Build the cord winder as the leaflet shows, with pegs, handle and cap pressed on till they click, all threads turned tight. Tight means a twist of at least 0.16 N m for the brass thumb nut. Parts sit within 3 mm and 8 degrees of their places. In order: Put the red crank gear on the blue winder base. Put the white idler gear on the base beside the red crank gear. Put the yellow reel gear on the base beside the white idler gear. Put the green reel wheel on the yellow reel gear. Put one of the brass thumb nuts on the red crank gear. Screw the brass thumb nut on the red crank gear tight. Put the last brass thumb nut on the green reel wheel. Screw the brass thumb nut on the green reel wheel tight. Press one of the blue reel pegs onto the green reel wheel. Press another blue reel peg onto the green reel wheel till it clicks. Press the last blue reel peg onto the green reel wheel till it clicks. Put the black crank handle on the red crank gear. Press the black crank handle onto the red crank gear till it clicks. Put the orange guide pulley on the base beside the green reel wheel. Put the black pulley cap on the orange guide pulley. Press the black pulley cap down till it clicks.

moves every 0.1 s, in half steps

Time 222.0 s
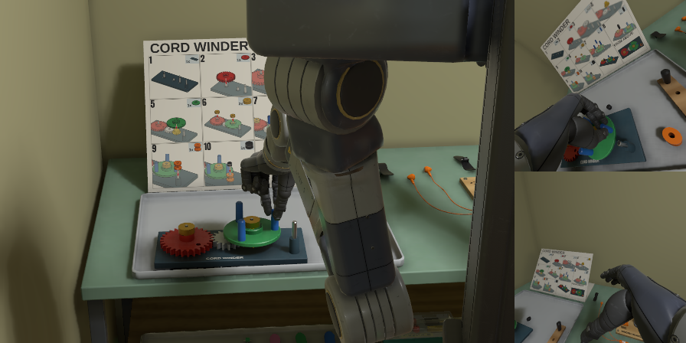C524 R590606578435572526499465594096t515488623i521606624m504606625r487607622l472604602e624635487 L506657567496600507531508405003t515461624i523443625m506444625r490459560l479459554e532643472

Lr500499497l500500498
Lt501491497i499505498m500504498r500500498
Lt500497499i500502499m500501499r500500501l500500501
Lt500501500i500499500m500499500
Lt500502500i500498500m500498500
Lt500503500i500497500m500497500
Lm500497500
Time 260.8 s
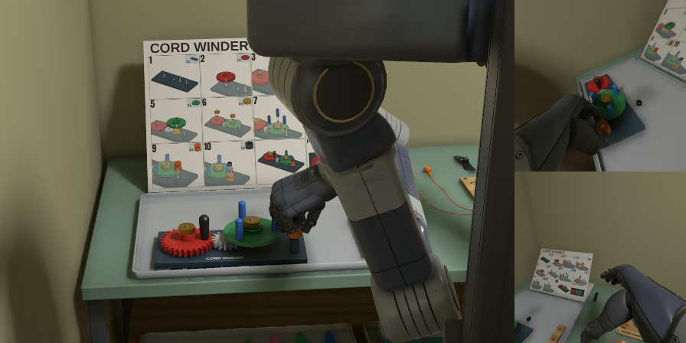C524 R590606578435572526499465594096t515488623i521606624m504606625r487607622l472604602e624635487 L513662560498594534600500504010t515471624i516437625m506455562r490457556l478458551e545639469

Lt501494499i500505499
L498502499t501500500i500501500
Lt500502500i500499500
Lt500503500i501497500
Lt500503500i500496500
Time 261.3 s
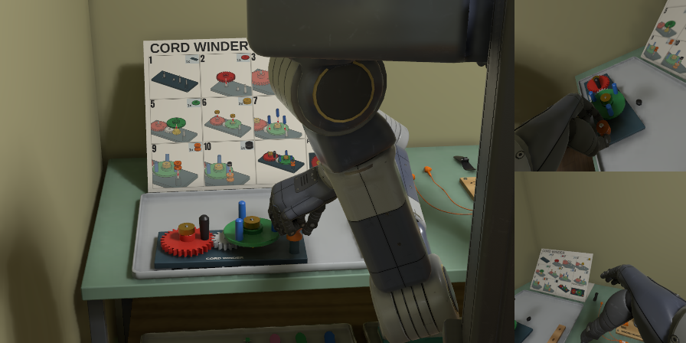C524 R590606578435572526499465594096t515488623i521606624m504606625r487607622l472604602e624635487 L513662560498594534600500504014t515474624i516434625m506455562r490457556l478458551e545640469

Li500497500
Li500497500m500501505r500502504l501502503
Lt500501500i500498500m500502507l500501503
Lt500501500m500502508r500502507l501502505
Li499499500m500500506r500500504l500501503
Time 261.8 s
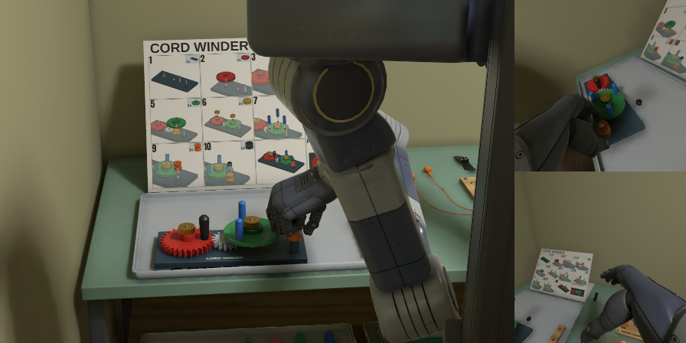C524 R590606578435572526499465594096t515488623i521606624m504606625r487607622l472604602e624635487 L513662560498594534600500504017t515476624i516430625m507457570r490459562l478460556e545640469

Lm500499505r500500504l500500503
Lm500500502l500500502
Lm500500502r500500502
Lr500500502l501500501
Ll501500501
Lr500501501
Ll500501501
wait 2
L501484498
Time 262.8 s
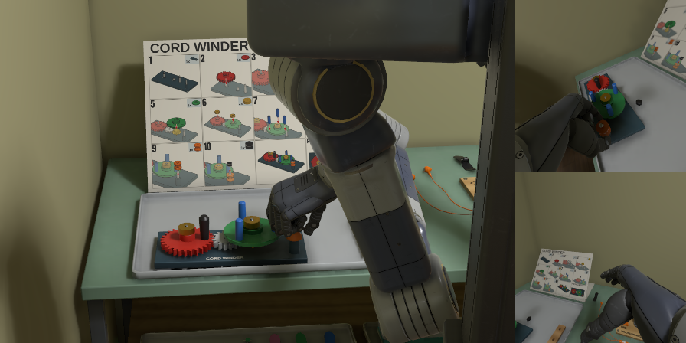C524 R590606578435572526499465594096t515488623i521606624m504606625r487607622l472604602e624635487 L513662560498594534600500504018t515476624i515430625m507457574r490460566l478461559e545640469

L500468500
L493452512498500499500t501496499i501504499m500500499r500500499
L487446525496502500500t500498500i500502500m499500500r500499500
L486460529488512502500t500497500i500503500
L488480530479520504500t500494499i500506499m500500498r500499498l501499498e531472556
